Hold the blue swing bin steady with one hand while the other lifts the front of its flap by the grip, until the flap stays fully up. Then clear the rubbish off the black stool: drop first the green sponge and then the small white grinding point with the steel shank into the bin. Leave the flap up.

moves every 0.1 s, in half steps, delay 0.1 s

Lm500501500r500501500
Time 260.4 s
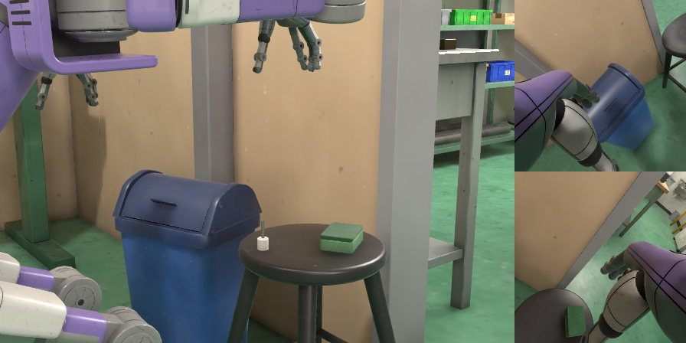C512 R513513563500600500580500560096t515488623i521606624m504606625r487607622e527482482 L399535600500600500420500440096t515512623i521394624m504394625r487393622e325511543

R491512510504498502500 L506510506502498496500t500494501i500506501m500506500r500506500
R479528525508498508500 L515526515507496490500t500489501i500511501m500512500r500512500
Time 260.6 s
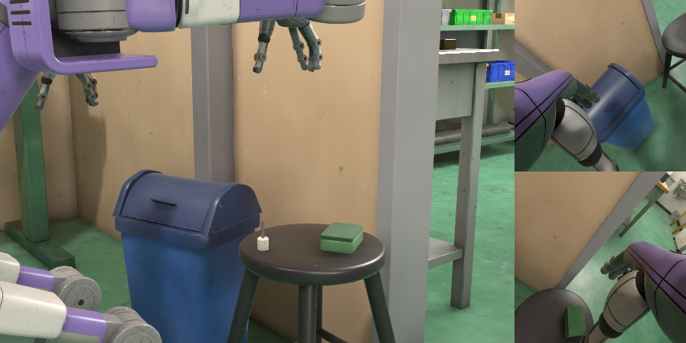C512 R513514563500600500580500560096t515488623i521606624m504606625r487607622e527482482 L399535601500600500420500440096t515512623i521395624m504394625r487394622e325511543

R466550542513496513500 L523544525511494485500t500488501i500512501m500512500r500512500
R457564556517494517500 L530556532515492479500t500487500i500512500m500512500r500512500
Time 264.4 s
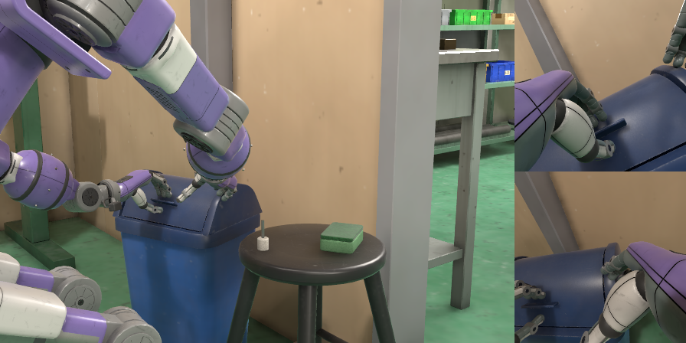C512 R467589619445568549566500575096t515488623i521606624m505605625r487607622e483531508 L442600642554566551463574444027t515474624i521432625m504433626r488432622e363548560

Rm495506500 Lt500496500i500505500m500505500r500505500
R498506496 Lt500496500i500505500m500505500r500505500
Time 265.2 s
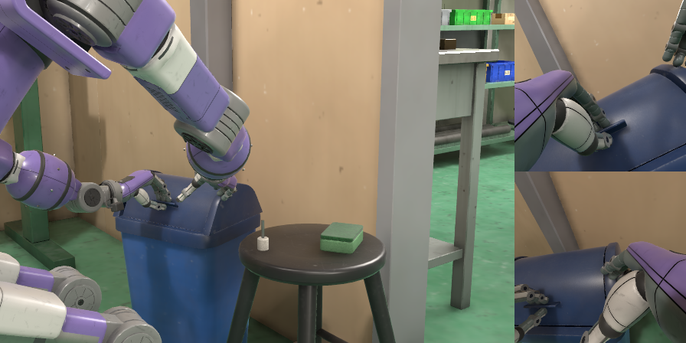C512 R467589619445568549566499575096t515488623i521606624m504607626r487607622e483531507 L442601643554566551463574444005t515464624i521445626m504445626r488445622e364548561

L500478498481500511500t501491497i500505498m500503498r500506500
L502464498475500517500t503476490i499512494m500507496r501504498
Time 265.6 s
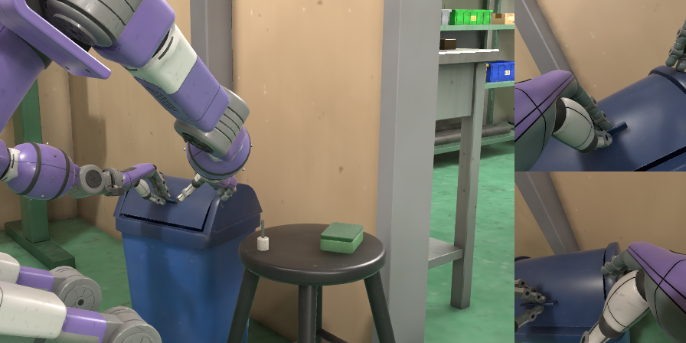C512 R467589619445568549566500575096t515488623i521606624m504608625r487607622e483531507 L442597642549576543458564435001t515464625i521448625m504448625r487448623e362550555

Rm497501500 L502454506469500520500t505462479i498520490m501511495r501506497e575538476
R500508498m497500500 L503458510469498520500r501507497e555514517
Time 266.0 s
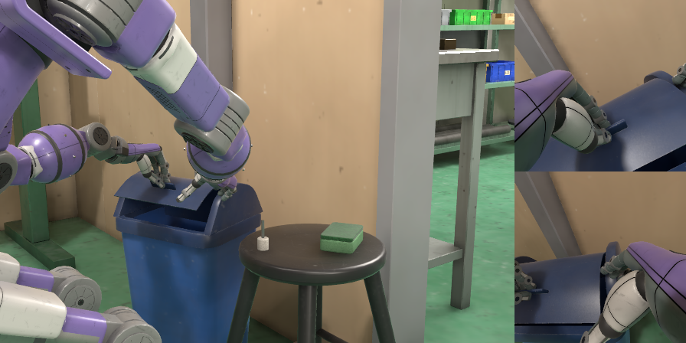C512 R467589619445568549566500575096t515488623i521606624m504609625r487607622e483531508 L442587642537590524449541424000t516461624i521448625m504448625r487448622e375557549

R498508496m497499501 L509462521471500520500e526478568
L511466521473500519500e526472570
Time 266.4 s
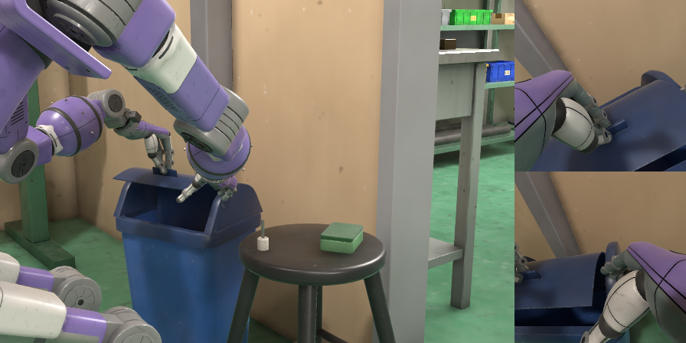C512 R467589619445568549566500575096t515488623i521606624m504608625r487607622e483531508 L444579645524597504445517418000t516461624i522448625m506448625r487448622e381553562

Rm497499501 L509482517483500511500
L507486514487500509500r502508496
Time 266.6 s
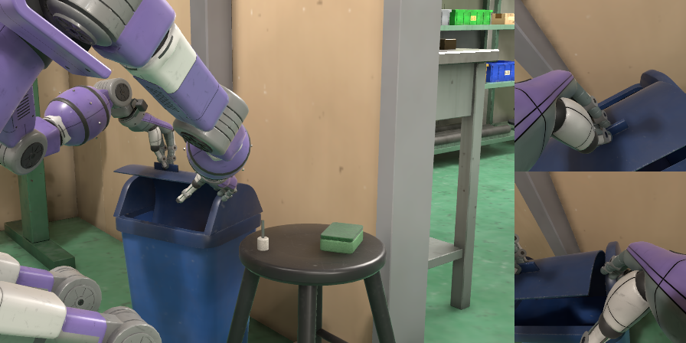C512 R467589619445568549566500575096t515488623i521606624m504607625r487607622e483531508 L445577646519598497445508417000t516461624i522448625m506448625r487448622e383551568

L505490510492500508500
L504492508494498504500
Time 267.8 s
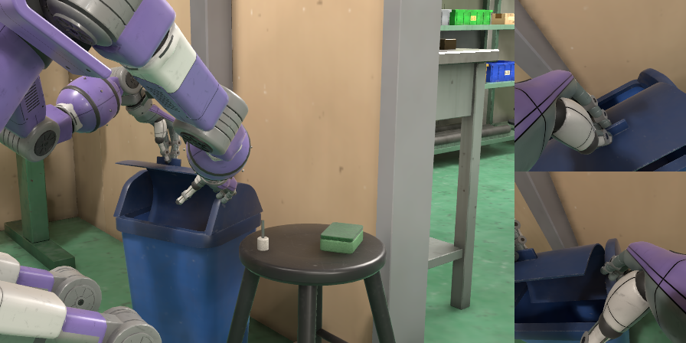C512 R467590618445568548566501575096t515488623i521606624m503607626r487607622e484531507 L446574649514598489445498417002t516463624i522446626m506446626r487447623e387547575

R533406478m501499500 L500452500t500503499i500497499m500497499r500497500
R542404466498500498500m501498500 L521442491502508500500t499508500i500490499m500490499r500489500
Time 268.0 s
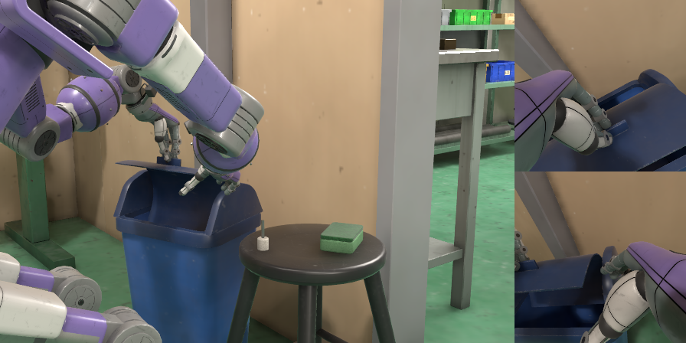C512 R470583617445568548566501575096t515488623i521606624m502609625r487607622e491530504 L446572649514598489445498416004t516464624i522445626m507445626r487446623e386546575

R549416455496500496500 L553450475502518502500t499513501i500485500m499486500r500483500
R557436441494500494500m501499500 L580466462502528502500t499516500i499483500m498483500r500481499
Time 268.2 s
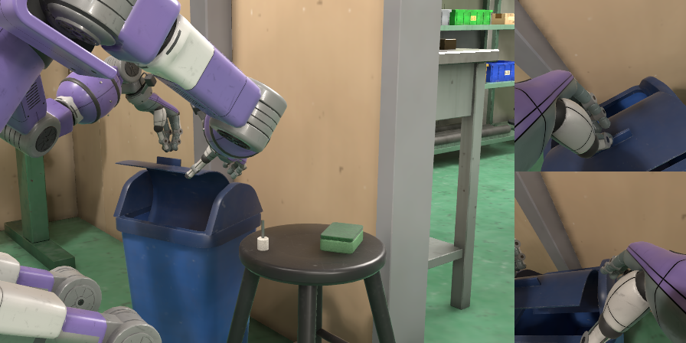C512 R474572613446569548567501574096t515488623i521606624m503608625r487607622e499527499 L447566648513598489443499418010t516467624i522442625m507442625r487442623e387544577

R562460427493498490500 L594488457504532500500t500517500i499483500m498484500r500483499
R565480417491498485500 L599502455504534500500t500518500i500483500m499482500r500488500
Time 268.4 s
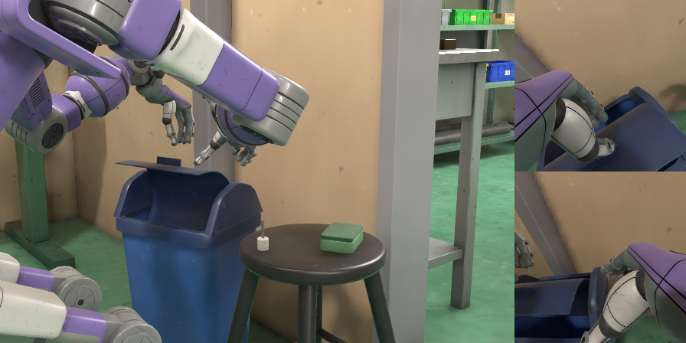C512 R480565607448571547567500574096t515488623i521606624m504607625r487607622e507524494 L455562644511599489436499423030t515476624i522431625m506431625r487429622e391543579

R567492413491498483500 L601506453504536500500t500518500i500483500m499482500r500485500
R567496413491498483500 L599506449504536500500t500518500i500483500m499482500r500482500
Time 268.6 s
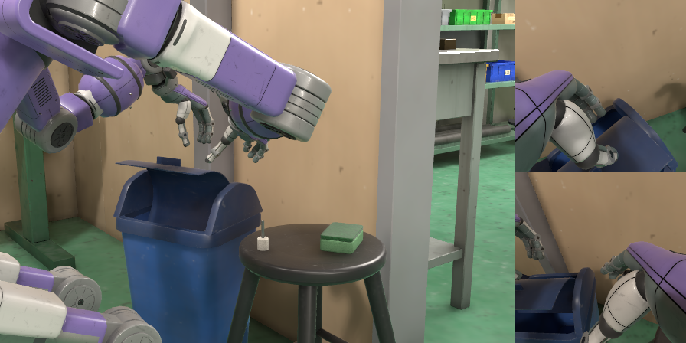C512 R487563599452575545567499574096t515488623i521606624m504607625r487607622e514522486 L466562640510599489427500432051t515487624i521420625m505421625r487420622e396543580

R567498413491498483500 L595506443506534500500t500518499i500486501m500482500r500481499
R567498413489500483500 L590506437506534500500t500513499i500486499m500486500r500484499
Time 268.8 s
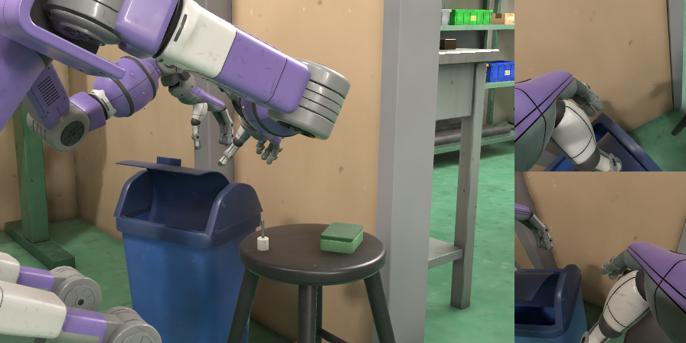C512 R494562590456579543567497574096t515488623i521606624m504607625r487607622e520520478 L476563634508599489418500442074t515498624i521409625m504409625r487410622e401542580

R565498413489500485500 L582506430504532500500
R569498412491500483500 L578506422504532500500
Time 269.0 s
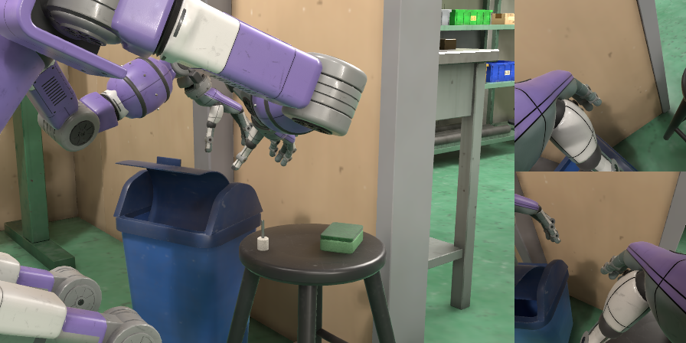C512 R502562580461583540567495574096t515488623i521606624m504607625r487607622e524517470 L486563628506599491412501453096t515509624i521399626m504398625r487398622e407542580

R567498413491498483500e526464423 L572506420504532500500e545508478
R567498413489498483500e522460425 L571504416504532500500
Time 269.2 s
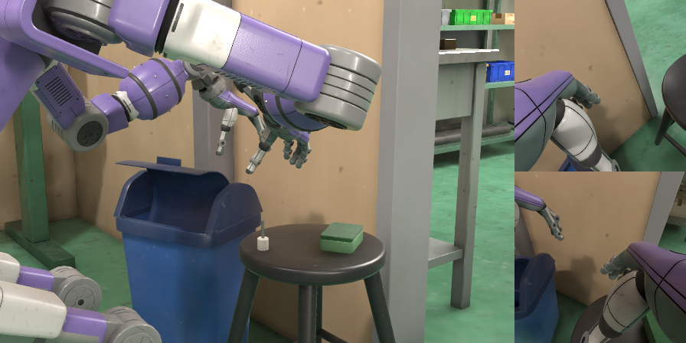C512 R509562571466587537567494574096t515488623i521606624m504607625r487607622e527514462 L494564620504600492407501464096t515511623i521397625m504395625r487394621e411542578

R567498415489500485500e516462425 L571506414504532500500
R567498415491500483500e510468424 L569504416504532500500
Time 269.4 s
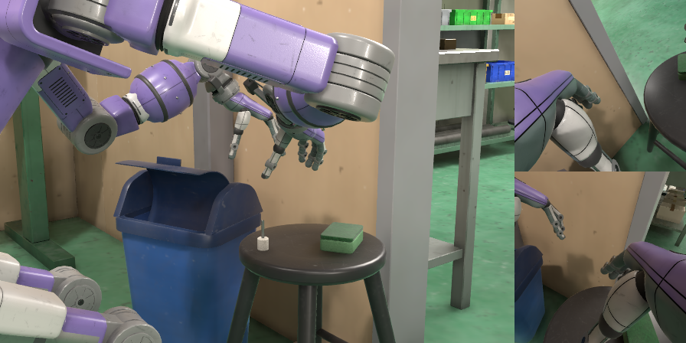C512 R516562562472590534566492575096t515488623i521606624m504607625r487607622e530510454 L502565611503600493403501475096t515511623i521397625m504395625r487394621e417543576

R567498413491500483500e504468424 L569506416502532500500
R567498413491500483500e500468426 L571506416504530500500
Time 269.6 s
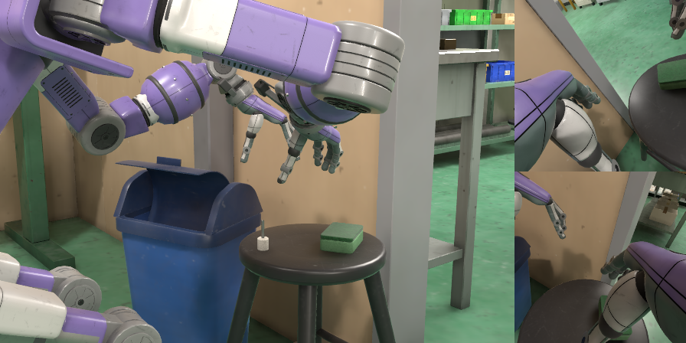C512 R523562553477592531565491575096t515488623i521606624m504607625r487607622e531507446 L509565602502600494401501487096t515511623i521397625m504395625r487394621e422543574

R565498413491500483500 L571504414504530500500
R567498413491500483500 L571506412504532500500e546476494
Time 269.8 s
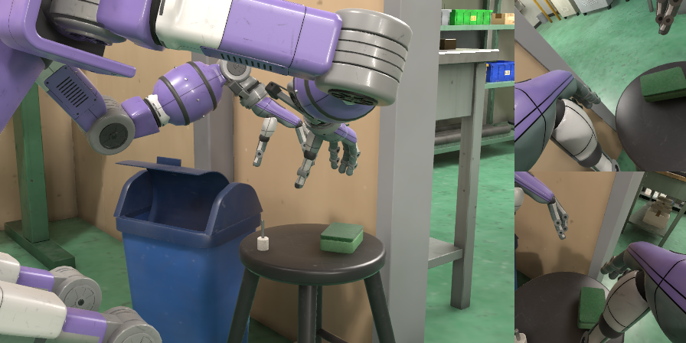C512 R531561543483594528565489575096t515488623i521606624m504607625r487607622e531503437 L516566593501600495400501498096t515511623i521397625m504395625r487394621e427542572

R567498415491500483500 L571504414504532500500e542462510
R565498415489500485500 L567508417504530500500e546458508
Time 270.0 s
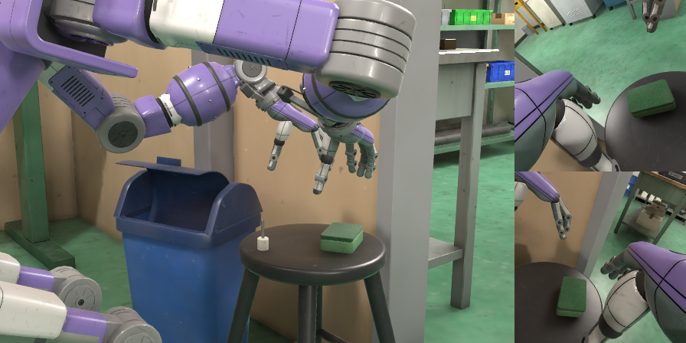C512 R538561534489596525564487576096t515488623i521606624m504607625r487607622e530501430 L524566584500600497400501510096t515511623i521397625m504395625r487394621e433540570

R565498415489500485500 L567510417502530500500e557464487
R567498413491500483500 L562528425502528498500
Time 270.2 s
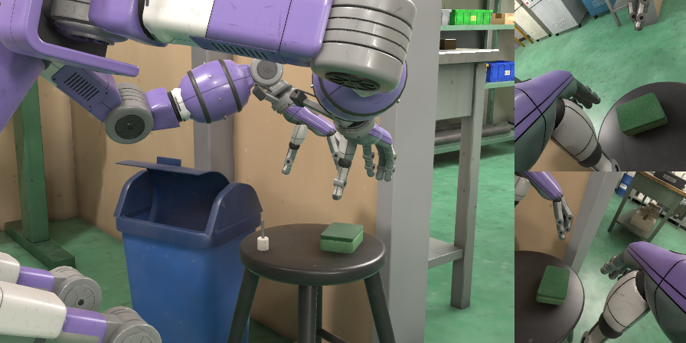C512 R545561525495597522563486576096t515488623i521606624m504607625r487607622e528498423 L531567575499600498402500521096t515511623i521397625m504395625r487394621e438536571

R567498415491500483500 L549554441502522498500
R560500423491502485500 L530564464502514500500
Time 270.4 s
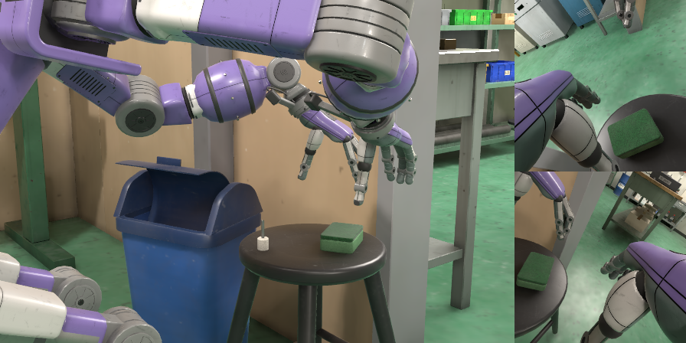C512 R552561516501598519562485577096t515488623i521606624m504607625r487607622e526495416 L538569567499600499405500531096t515511623i521397625m504395625r487394621e444533568

R554498431493502486500 L513560483
R535498454495500490500 L502540496
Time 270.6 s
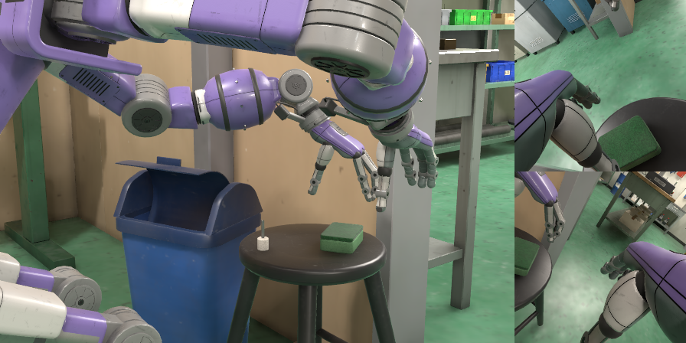C512 R559561507506599515562484577096t515488623i521606624m504607625r487607622e523494411 L541576562499600500407499537096t515511623i521397625m504395625r487394621e448532564

R515500479 L498520500
R504500496
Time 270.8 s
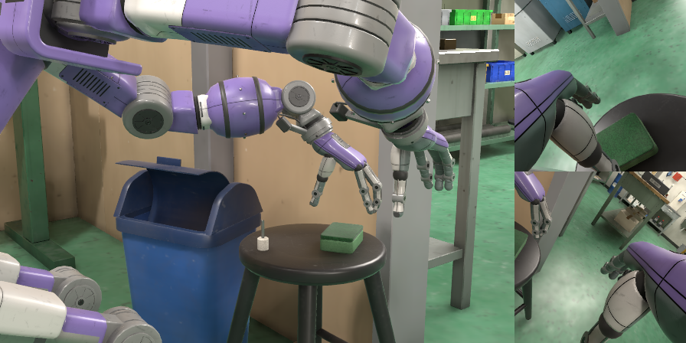C512 R563560501510599513561483577096t515488623i521606624m504607625r487607622e522493408 L542581562499600500407499537096t515511623i521397625m504395625r487394621e448533563

L500500502
hold
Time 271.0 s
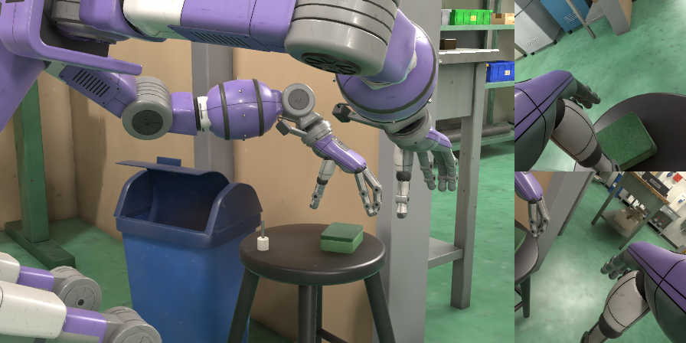C512 R564560501510599513561483577096t515488623i521606624m504607625r487607622e521493408 L542582562499600500407499537096t515511623i521397625m504395625r487394621e448533563

hold
hold
R500500502
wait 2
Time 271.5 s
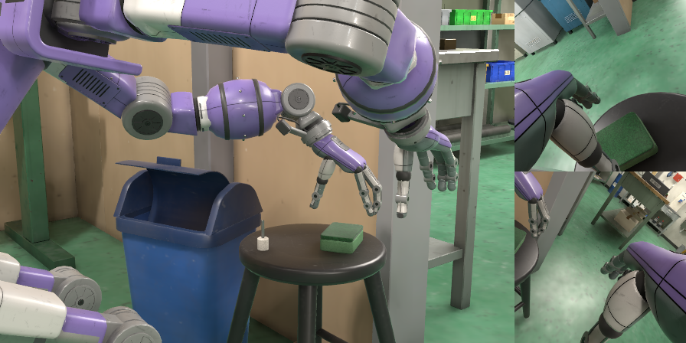C512 R564560501511599513561483577096t515488623i521606624m504607625r487607622e522493408 L542581562499600500407499537096t515511623i521397625m504395625r487394621e448533563

L500504500t500498501i500499500r500501500
L498528498t500491501i500505500m500506500r500507500
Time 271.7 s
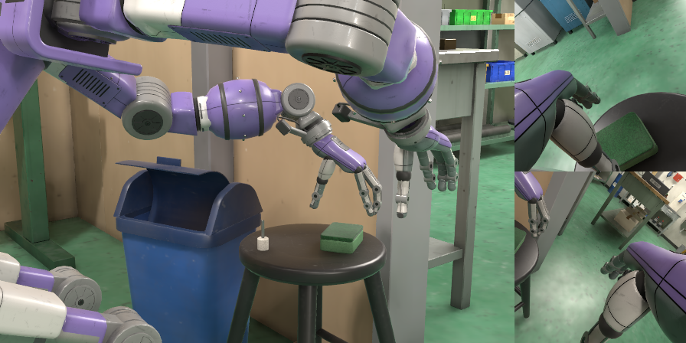C512 R564560501511599513561483577096t515488623i521606624m504607625r487607622e522493408 L542581562499600500407499537096t515511623i521397625m504395625r487394621e448533563

L496552496500500498500t500485501i500511500m500512500r500512500
L496560496t500488500i500512500m500512500r500512500
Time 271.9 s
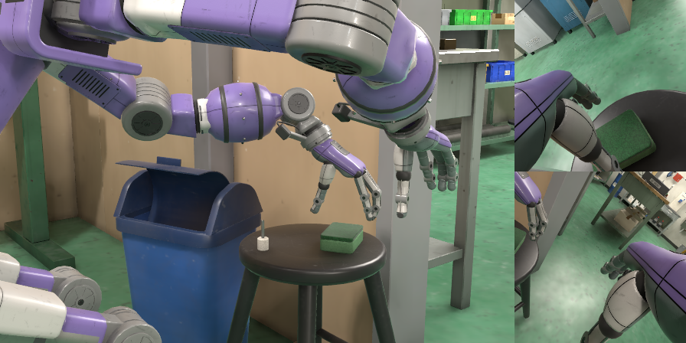C512 R564560501511599513561483577096t515488623i521606624m504607625r487607622e522493408 L542585562499600500407499537093t515507624i521400626m504398625r487398621e448534562

L498554498i500511500m500512500r500512500
L500540500i500512500m500512500r500512500
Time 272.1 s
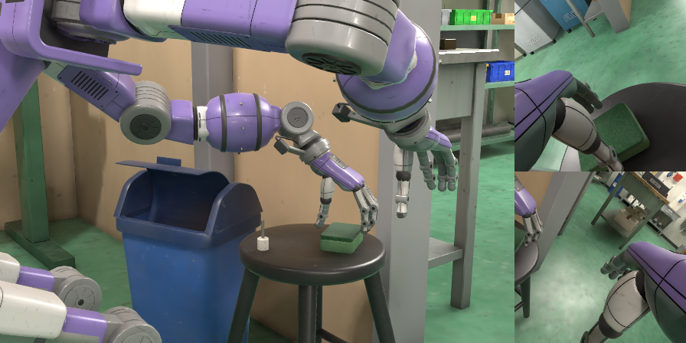C512 R564560501511599513561483577096t515488623i521606624m504607625r487607622e522493408 L541592561500600500407500537074t515496627i521409625m504407625r487407621e448535560

L500526500t500498498i500511500m500512500r500512500
L500512500t500492500i500505500m500505500r500505500
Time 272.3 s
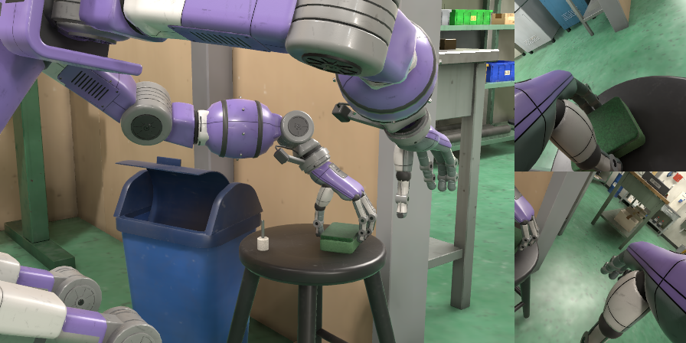C512 R564560501511599513561483577096t515488623i521606624m504607625r487607622e522493408 L541595561500600500407500537066t515496624i521416625m504414625r487415621e448535559

Lt500489500i500504500m500505500r500504500
Lt500485499i500508499m500504499r500506500
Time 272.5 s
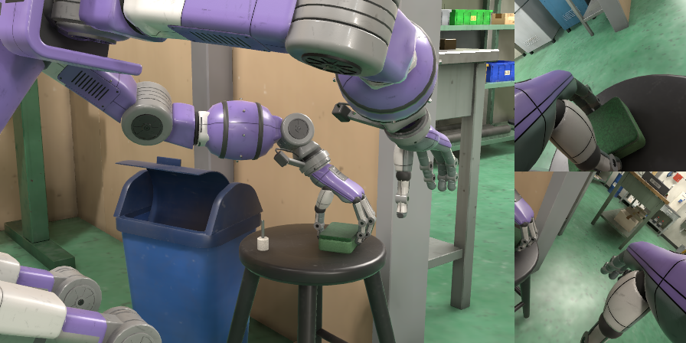C512 R564560501511599513561483577096t515488623i521606624m504607625r487607622e522493408 L541596561500600500407500537060t515493624i521419625m504418625r487418621e449535558

Lt502471495i500518497m500509498r500507500
Lt503460490i499525495m500514497r500507500
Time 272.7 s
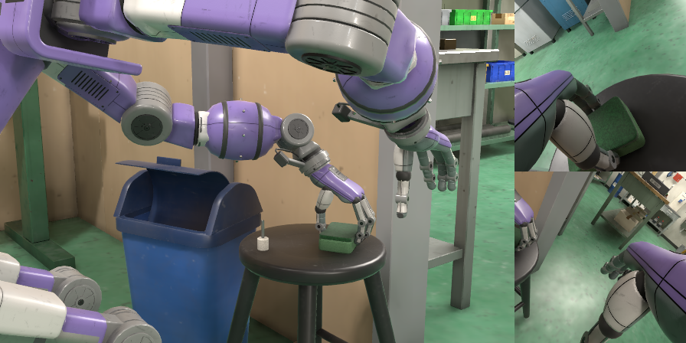C512 R564560501511599513561483577096t515488623i521606624m504607625r487607622e522493408 L541596561500600500407500537052t515487624i521422625m504420625r487420622e449535558

Lt502467492m500513498r500508500
Lt501480495i500515497m500511499r500511500
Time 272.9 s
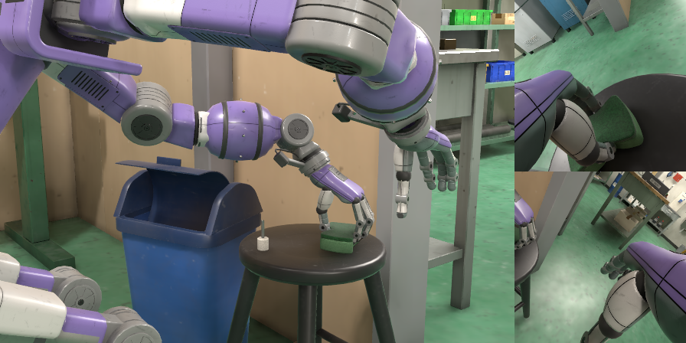C512 R564560501510599513561483577096t515488623i521606624m504607625r487607622e522493408 L541596561500600500407500537029t517472622i520431624m504426624r487423622e449535558

Lt500492499i500510499m500507500r500511500
Lt499496499i500507499r500510500
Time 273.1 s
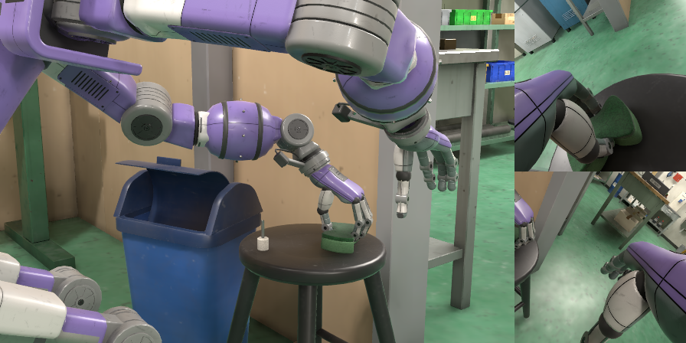C512 R564560501511599513561483577096t515488623i521606624m504607625r487607622e522493408 L541596561500600500407500537025t517471623i520433624m504430624r487428622e449535558

Lt499497500i500506500m500504500r501509499
Lt498497500r501504499
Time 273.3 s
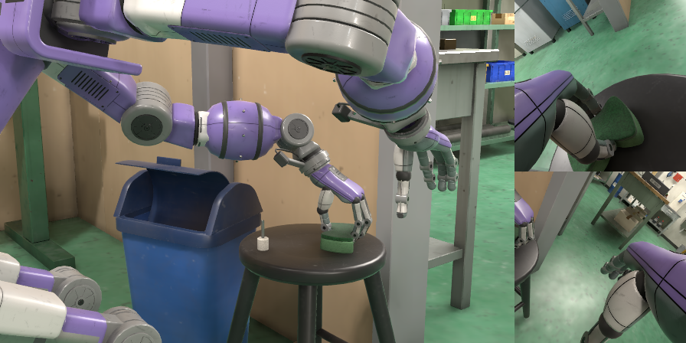C512 R564560501511599513561483577096t515488623i521606624m504607625r487607622e522493408 L541596561500600500407500537029t517476624i520432625m504431625r487432623e449535558

Lt498496500i501505500r501504499
Lt498495499i500504499
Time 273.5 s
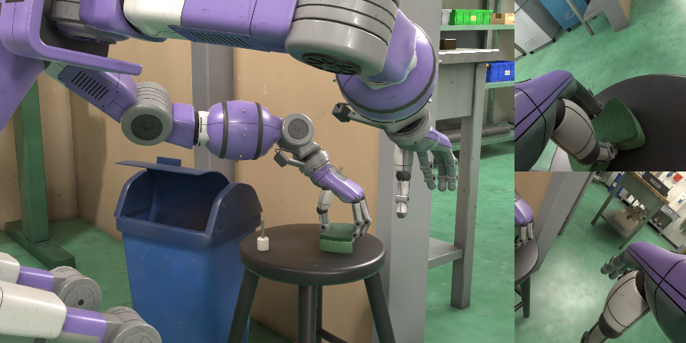C512 R564560501511599513561483577096t515488623i521606624m504607625r487607622e522493408 L541596561500600500407500537033t517480625i521432626m504432625r487433622e449535559

Lt499494499r500503499
L500488500t499494499i500504499m500502500
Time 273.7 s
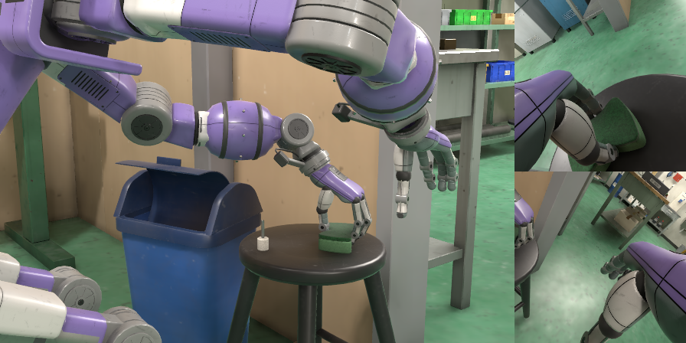C512 R564560501511599513561483577096t515488623i521606624m504607625r487607622e522493408 L541596561500600500407500537035t516482625i521432626m504432625r487433622e449535559

L500466500t499494499r500502499
L500434502
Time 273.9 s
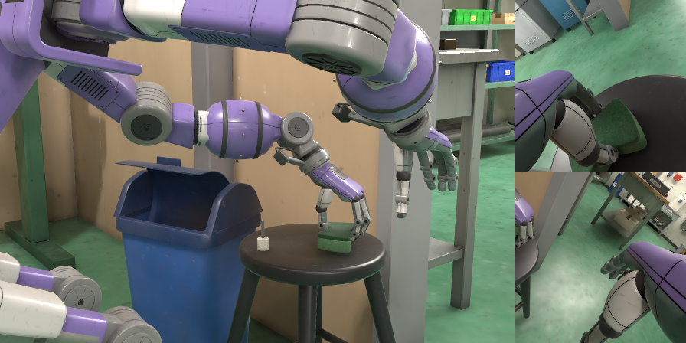C512 R564560501510599513561483577096t515488623i521606624m504607625r487607622e522493408 L541594561500600500407500537037t516484625i521431626m504432625r487433622e449535559

L498408504498500500500
L491404522498494500500t499492499r500502499
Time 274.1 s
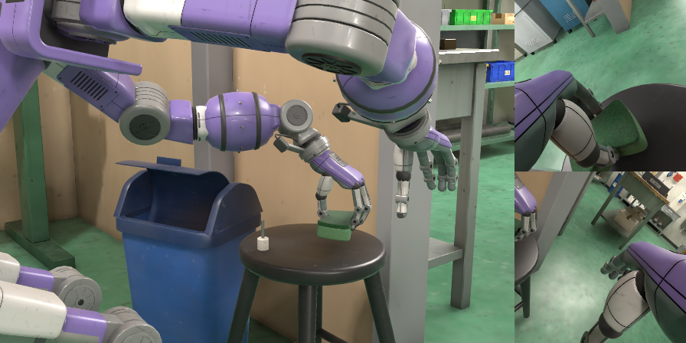C512 R564560501510599513561483577096t515488623i521606624m504607625r487607622e522493408 L541587562500600500407500537038t516485625i521431626m504431626r487432622e447535561

L477416547500484498500i500504500
L466444574500476498500r500501500
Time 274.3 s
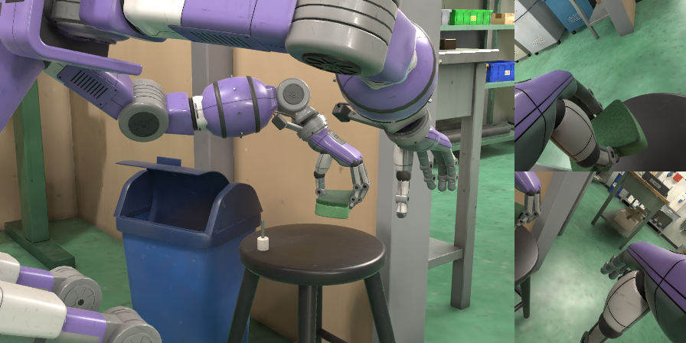C512 R564560501510599513561483577096t515488623i521606624m504607625r487607622e522493408 L540577565501600500406501534039t516485625i521431626m504431626r487432622e446534564

L457474590500472496500t499492499
L455492596502468496500i500504499
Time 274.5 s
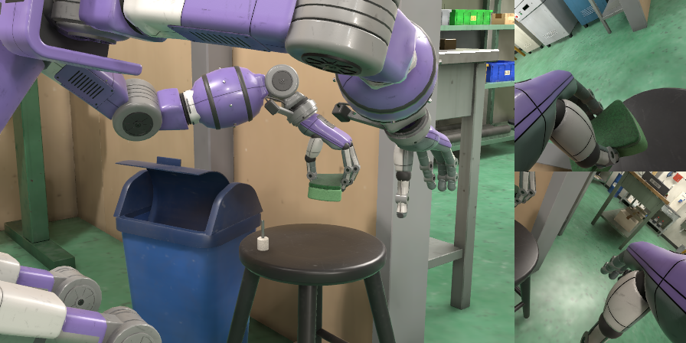C512 R564560501510599513561483577096t515488623i521606624m504607625r487607622e522493408 L536571573502600500403502525039t516485625i521431626m504431626r487431622e442535568

L453498600502466496500e446508537
L453498600500468496500
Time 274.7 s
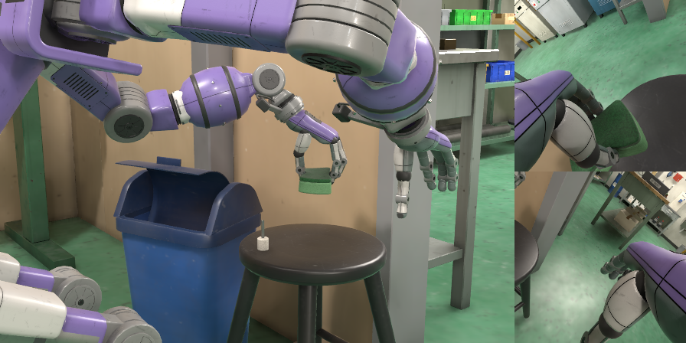C512 R564560501510599513561483577096t515488623i521606624m504607625r487607622e522493408 L531571584503600502401503513040t516486625i521431626m504431626r487431622e436536572

L453500598500468496500
L453500600502468496500
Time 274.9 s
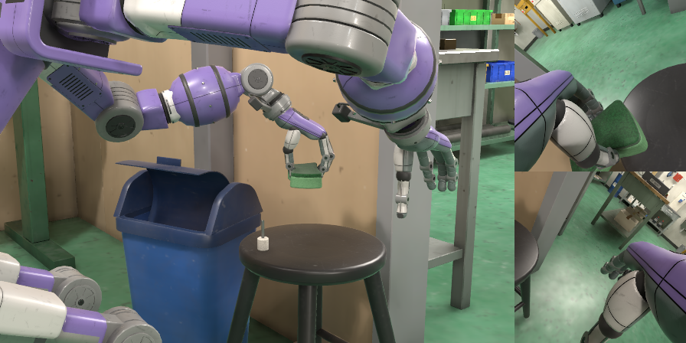C512 R564560501510599513561483577096t515488623i521606624m504607625r487607622e522493408 L526571594505600502400505501040t516486625i521431626m504431626r487431622e431537576

L453500600502468496500
L453500600502468496500
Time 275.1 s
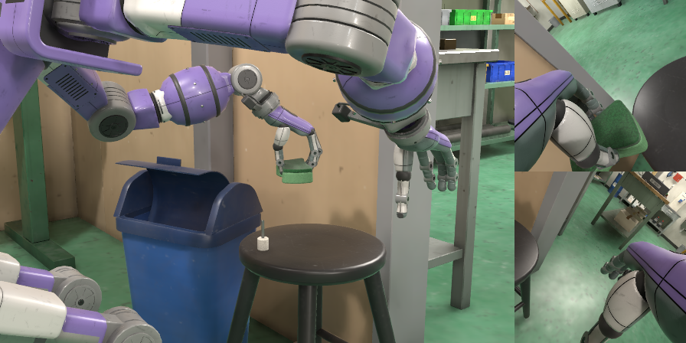C512 R564560501510599513561483577096t515488623i521606624m504607625r487607622e522493408 L521571605506600503401506489040t516486625i521431626m504431626r487431622e426537578

L455498598502466496500
L453498598502466496500
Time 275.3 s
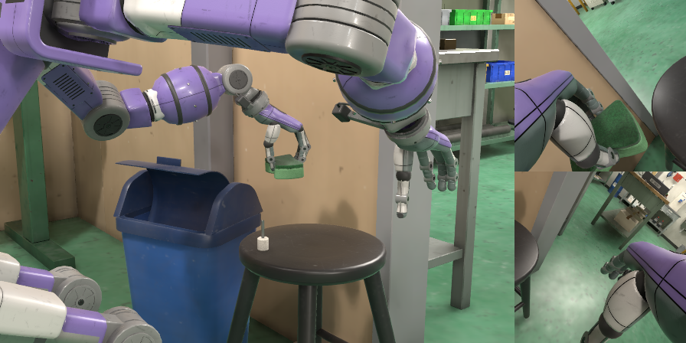C512 R564560501510599513561483577096t515488623i521606624m504607625r487607622e522493408 L516571615507600505403508478040t516486625i521431626m504431626r487431622e422537581

L453498600502466496500
L451500600502468496500
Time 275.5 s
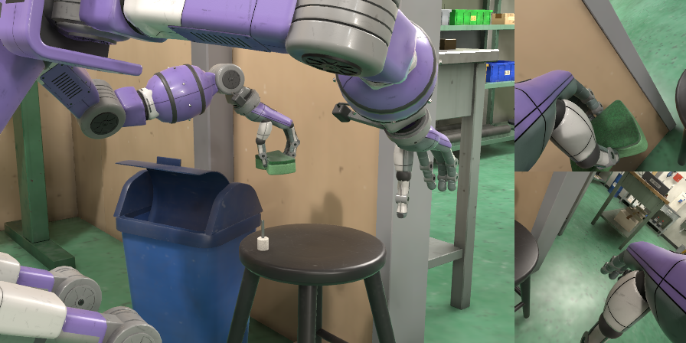C512 R564560501510599513561483577096t515488623i521606624m504607625r487607622e522493408 L511570626508600506407510465040t516486625i521431626m504431626r487431622e419536582

L449498595502468496500
L441500593502466496500
